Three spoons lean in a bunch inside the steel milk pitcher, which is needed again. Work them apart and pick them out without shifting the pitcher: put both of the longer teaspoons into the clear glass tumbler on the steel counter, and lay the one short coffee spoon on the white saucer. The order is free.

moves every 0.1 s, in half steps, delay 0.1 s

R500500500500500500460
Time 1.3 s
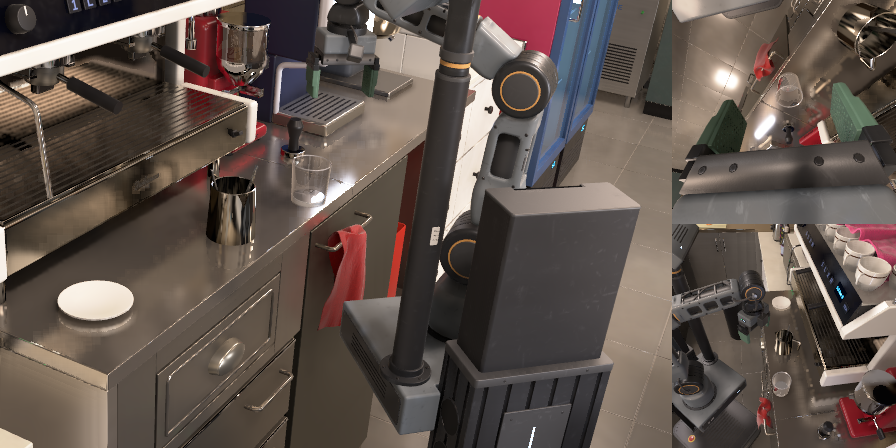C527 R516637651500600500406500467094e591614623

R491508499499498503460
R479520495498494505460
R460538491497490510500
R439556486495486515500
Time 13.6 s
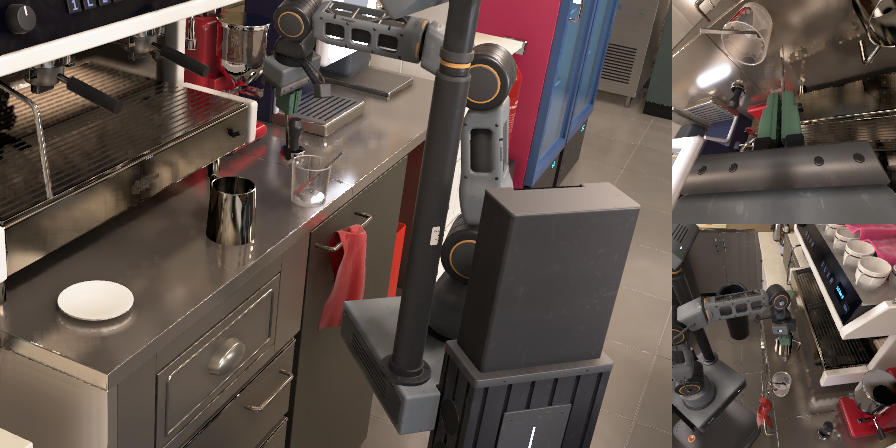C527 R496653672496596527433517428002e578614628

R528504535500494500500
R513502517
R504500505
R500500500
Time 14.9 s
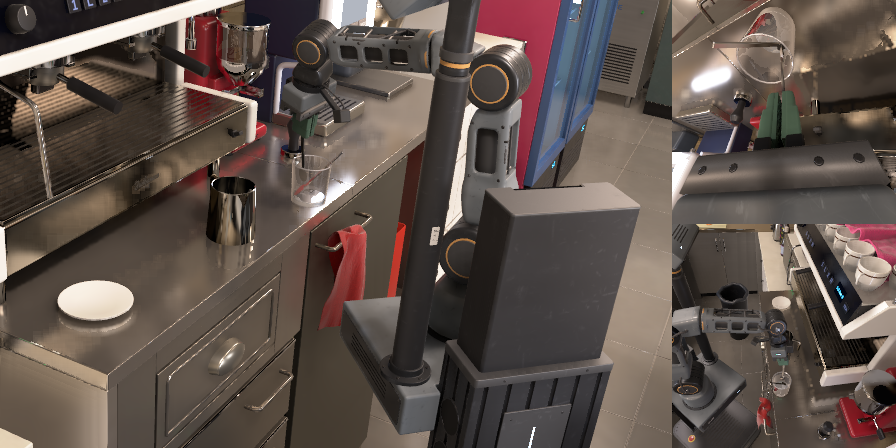C527 R501668678495596527436517425002e580614627

R500530500500500500524
R500518500
hold
hold
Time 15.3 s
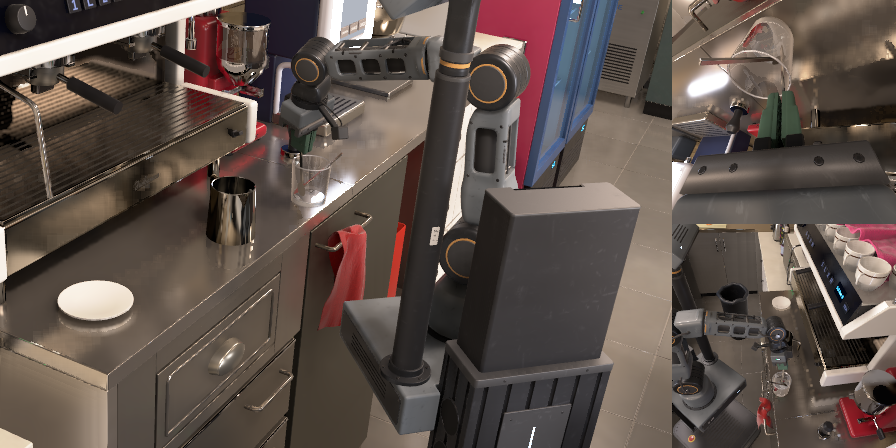C527 R502676678495596527436517425010e580614628

hold
hold
hold
hold
R499482498
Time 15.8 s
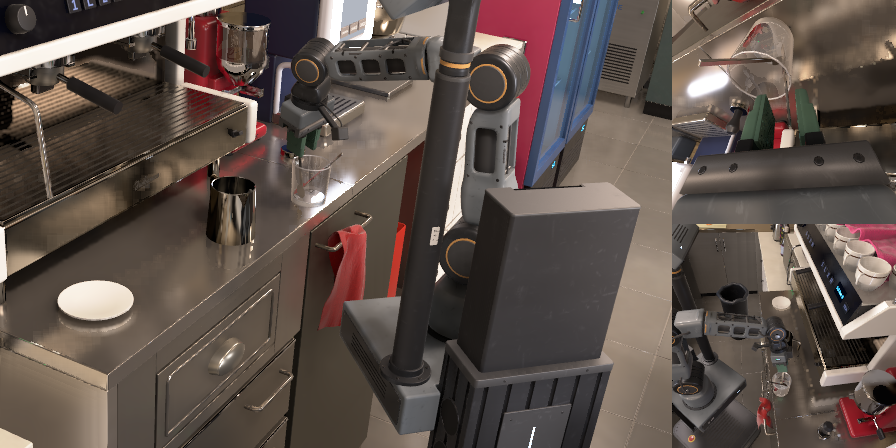C527 R502675678495596527436517425026e580614628

R495464491499500498500
R482454475497494497500
R467456457492488496497
R450484433486480492500
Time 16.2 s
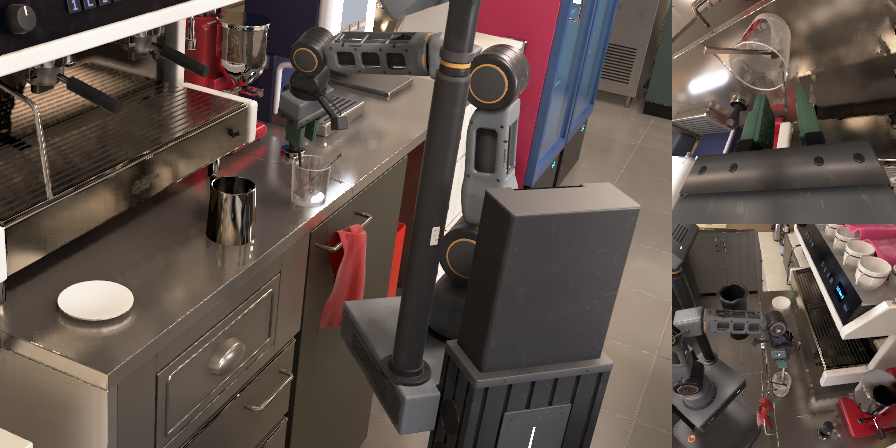C527 R499668675495597525439517423026e578614628

R438516414481472490500
R431532404479468489500
R432534403479468489500
R438532412479470491500
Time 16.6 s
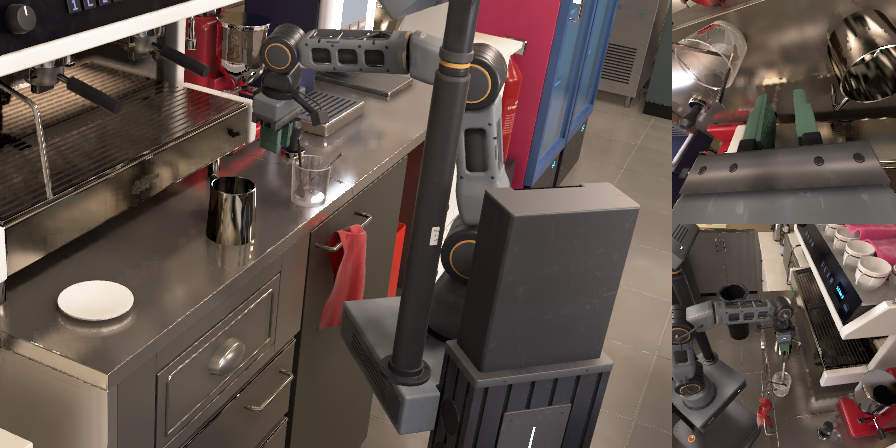C527 R485670656499599511457510410023e566616630

R444528423482474492497
R460520444487480494500
R475512462490486495500
R489506483
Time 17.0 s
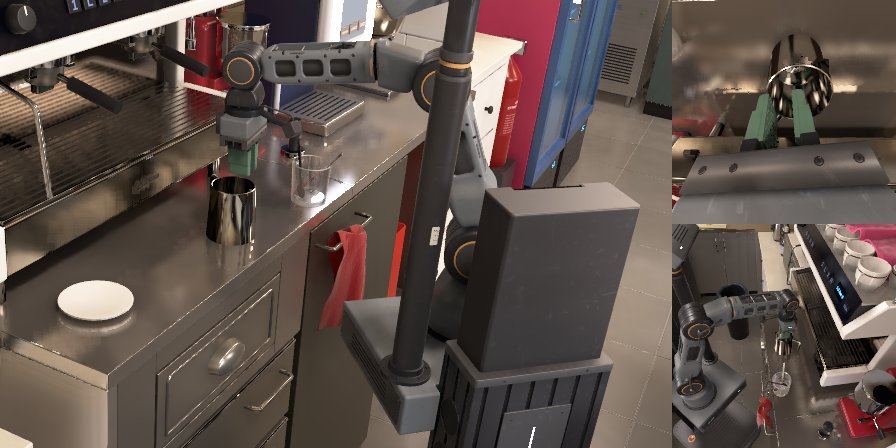C527 R475676641504600500473501404020e556620629

hold
hold
hold
hold
R500516500499498496500
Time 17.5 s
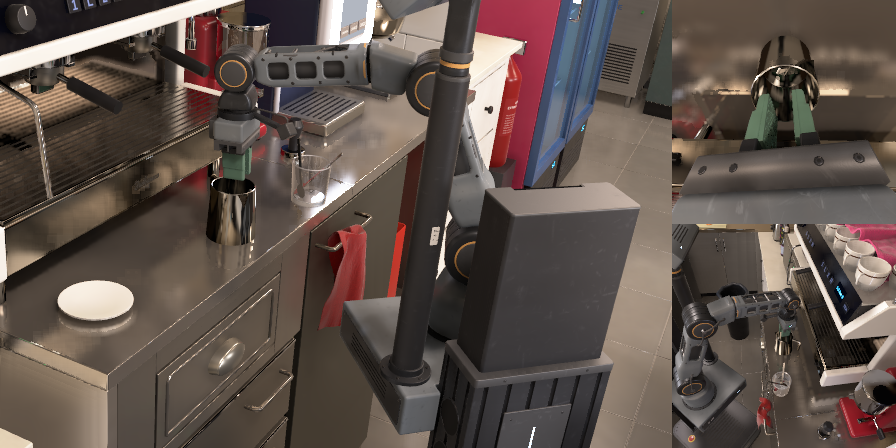C527 R474676640505600498475500403020e555620629

R500532500499498492497
R501540502499498492500
R504538500
R506538500
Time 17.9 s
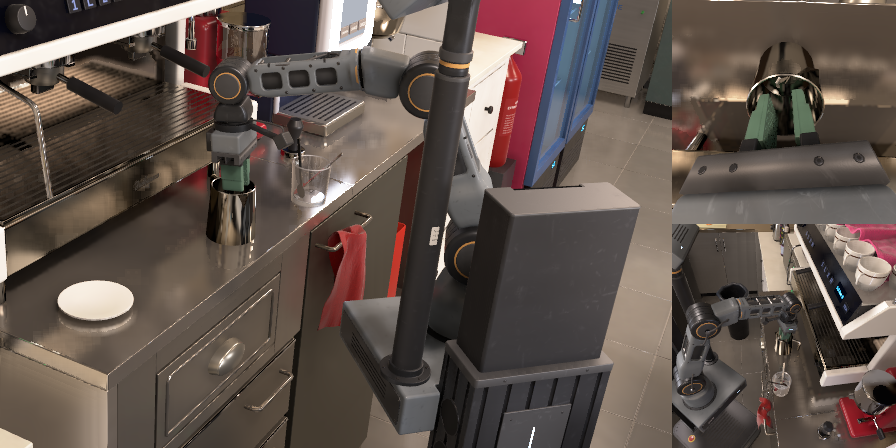C527 R474683640510599498476500403020e553621630

R504536499
R502532499
R502526499
R502514499
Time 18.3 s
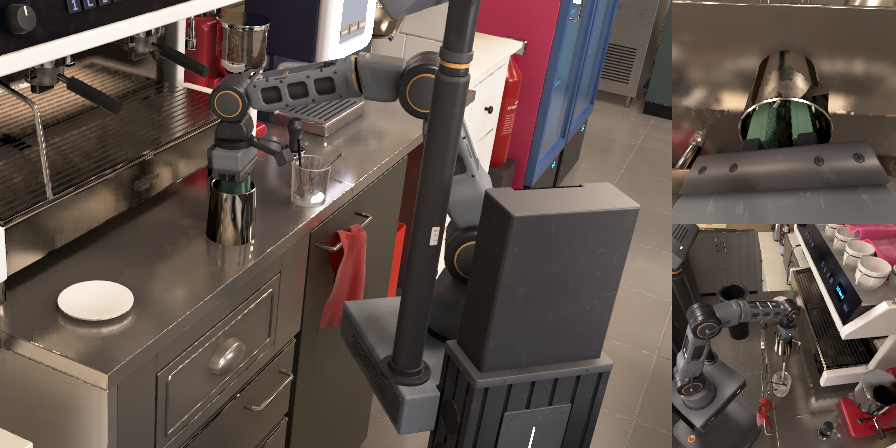C527 R475691640510600498476500403017e552621630

hold
R500500500
R500500500500500500483
hold
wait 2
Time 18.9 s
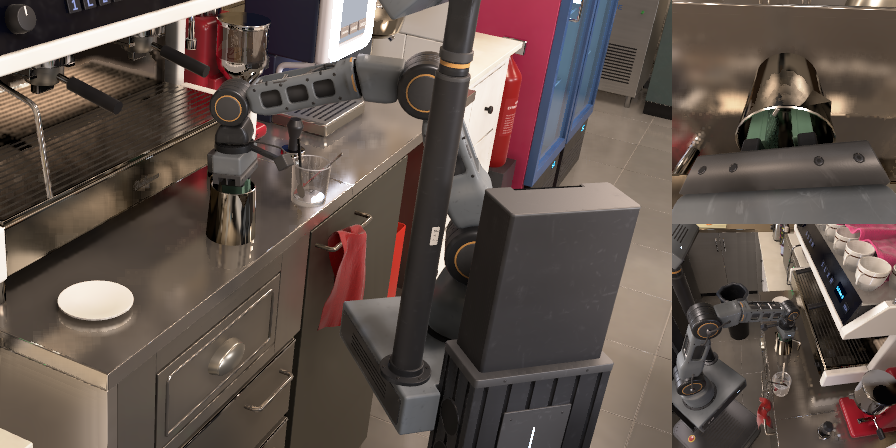C527 R475692640510600498476500403010e552621630

hold
hold
hold
hold
R500482500
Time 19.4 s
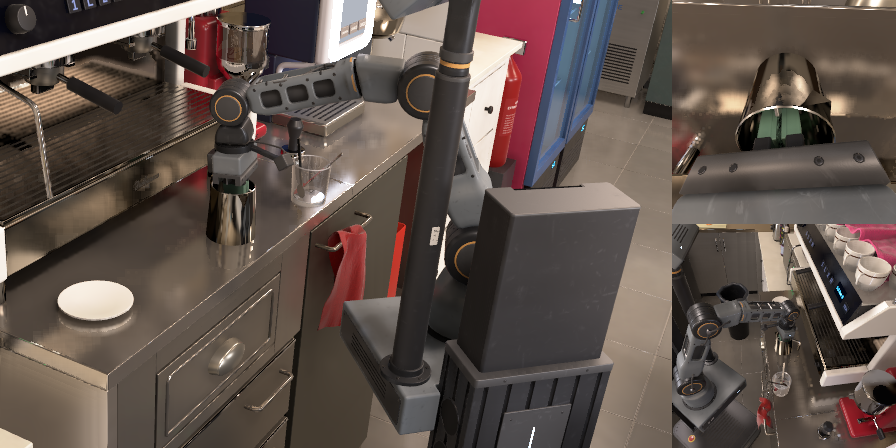C527 R475692640510600498476500403002e552621630

R502462499
R503446501
R504436500
R510426498502500506500
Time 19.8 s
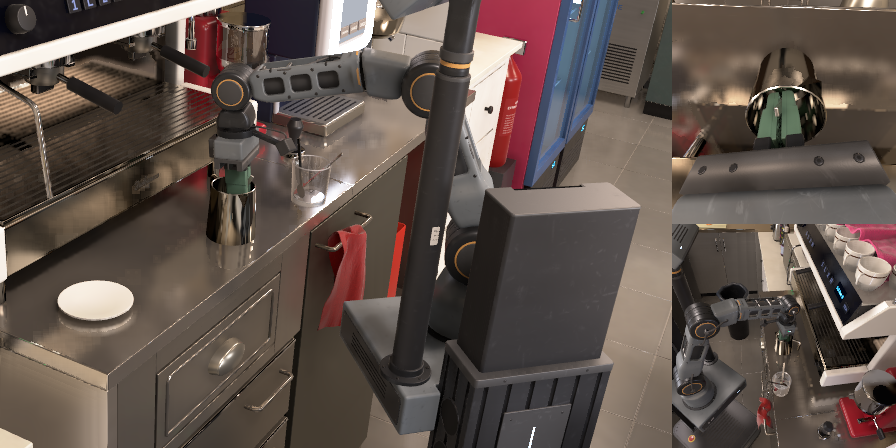C527 R475683640509600498476500403002e554621629

R514420493502500512500
R506426475503500520500
R486444452505500526500
R462484427506500528500
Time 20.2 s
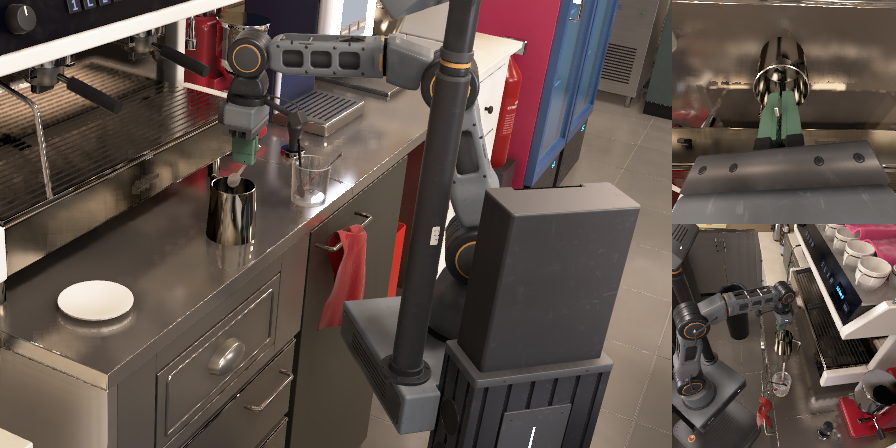C527 R476667636498600500476500403002e561618628

R441520409507500531500
R430540402507500531500
R429542400507500531500
R432540402505500532500
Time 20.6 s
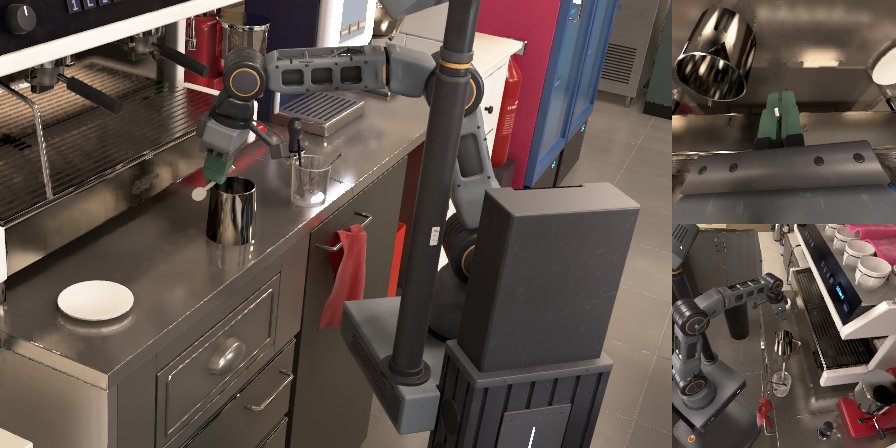C527 R461672614473596507476501403002e559618622

R431540400506498534500
R431540400506498534500
R429540400508500533500
R429538400507500531500
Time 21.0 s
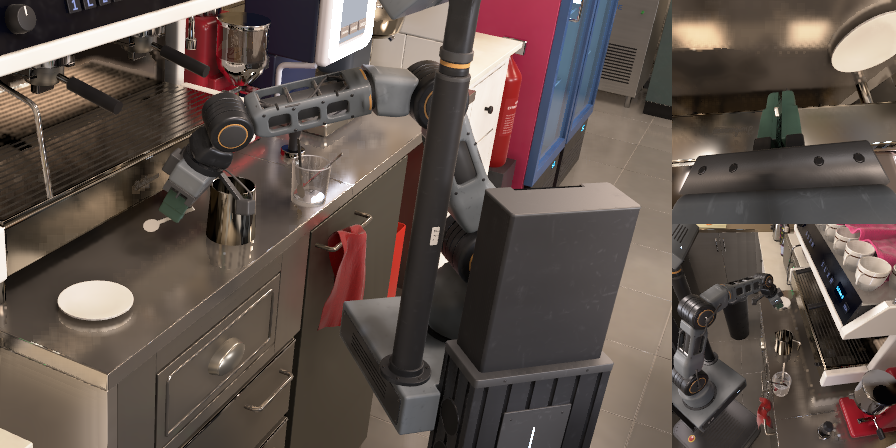C527 R446680593451586513476501403002e550623614

R431538400505500532500
R438534408505500530500
R445530420506498528500
R460524442505498519500
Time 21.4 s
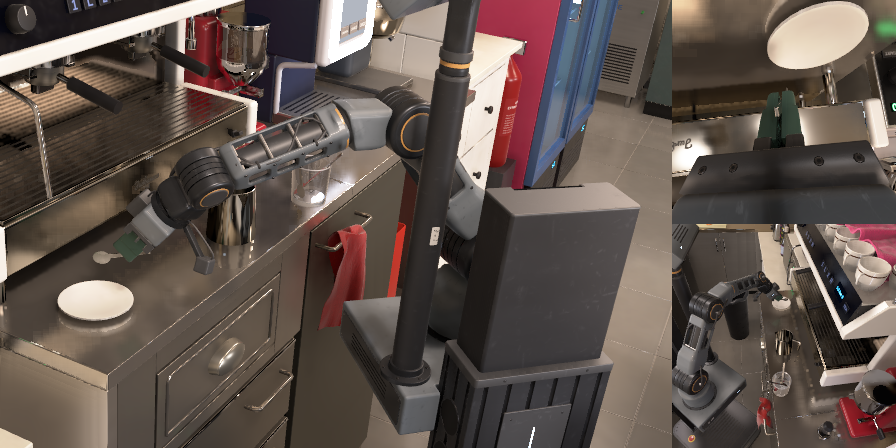C527 R433687573434573516476500403002e540632602

R473518461503500514500
R487508481
hold
hold
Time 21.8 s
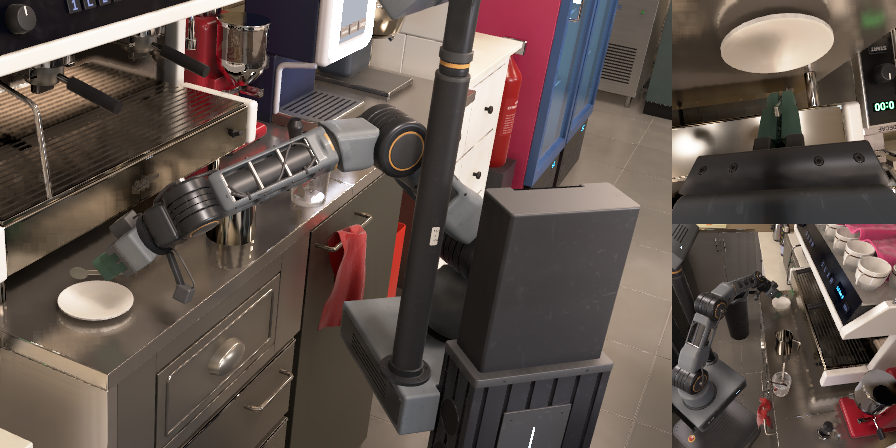C527 R429689568430569517476500403002e537636599

hold
hold
R498510501
R496522501
R494530502
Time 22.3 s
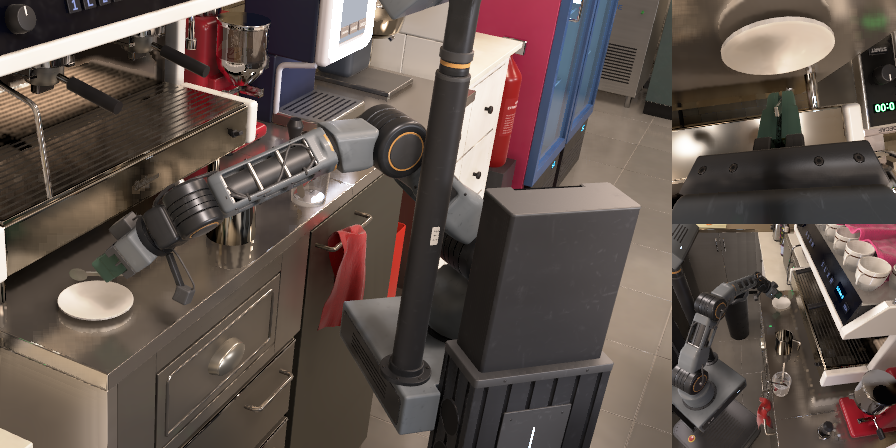C527 R429692568430569517476500403002e537636599

R496530501
R496528501
R496524501500500500522
R499514503
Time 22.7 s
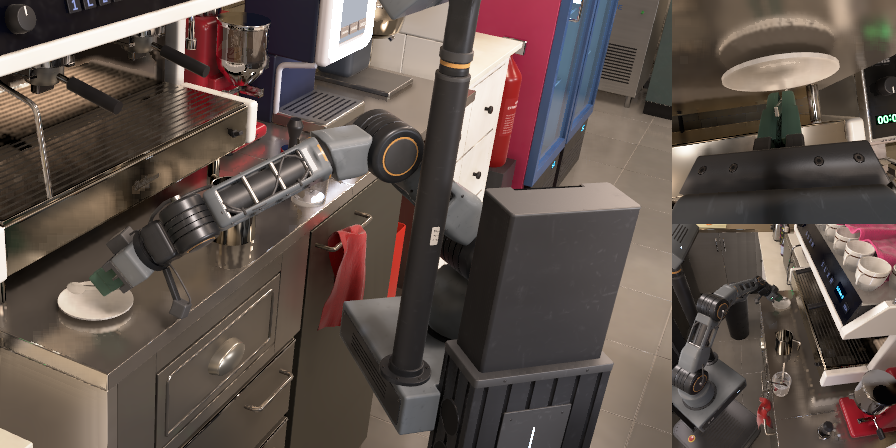C527 R428697568430569517476500403002e535638598

hold
hold
hold
hold
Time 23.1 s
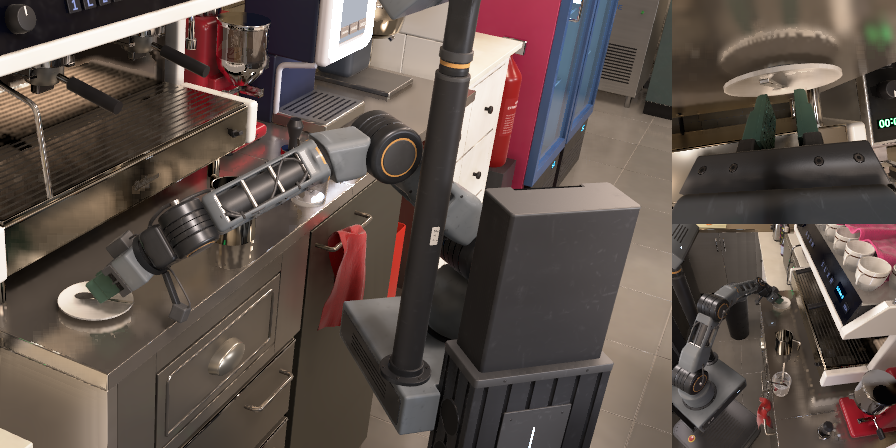C527 R428698568430569517476500403024e535638598

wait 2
R506488498
R512472498500500500503
R520452497
R526438495500500500512
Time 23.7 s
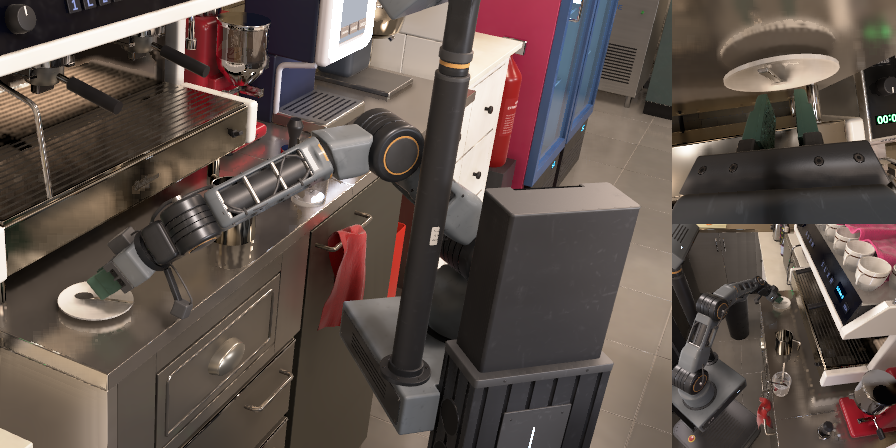C527 R429694568430569517476500403024e537636599

R530420493
R530412493500500500510
R526416495
R520430497500500500503
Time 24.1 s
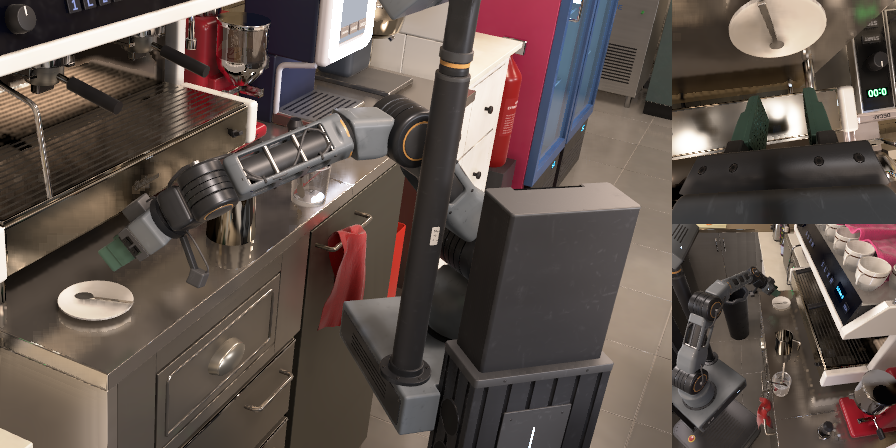C527 R435679566430569517476500403042e543631600

R516450496
R510466498
R504484499
hold
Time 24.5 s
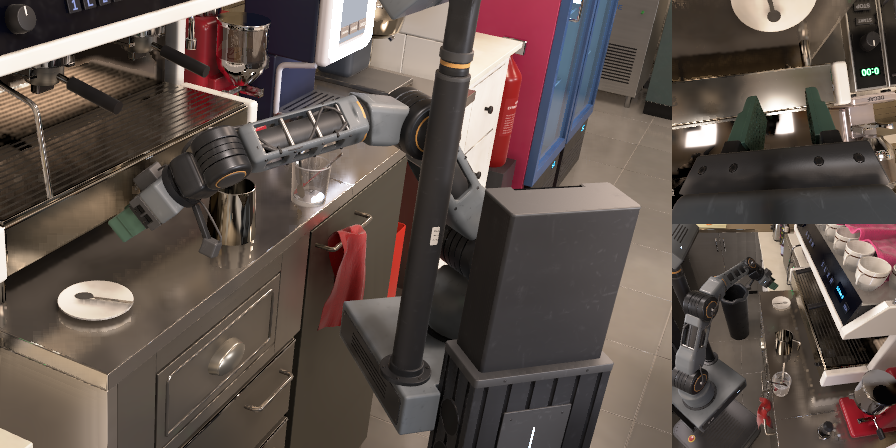C527 R438667566430569517477500403045e546628602

R500500500
hold
hold
hold
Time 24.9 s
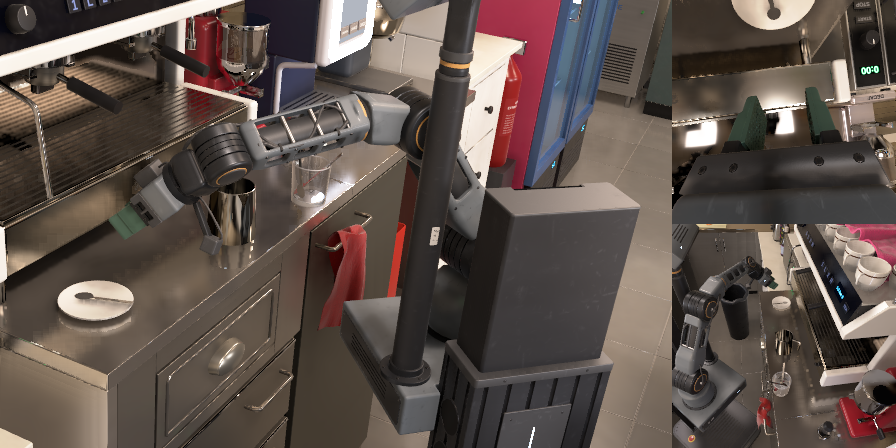C527 R438667566430569517476500403045e546628602

hold
hold
hold
hold
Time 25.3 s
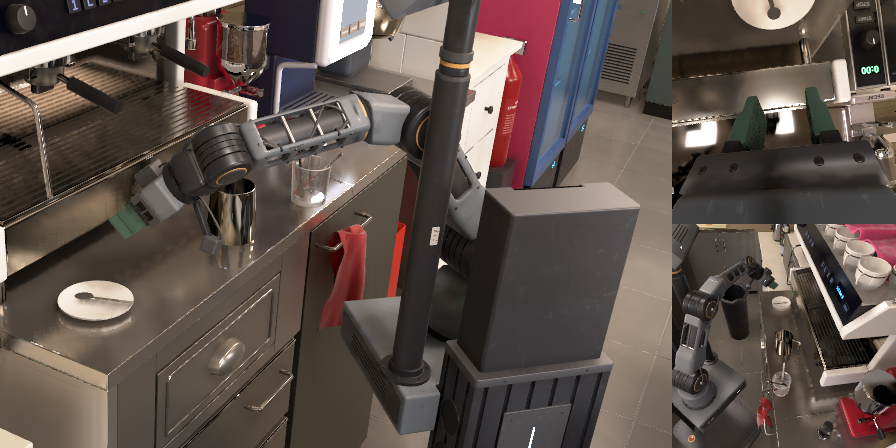C527 R438667566430569517476500403045e546628602

done
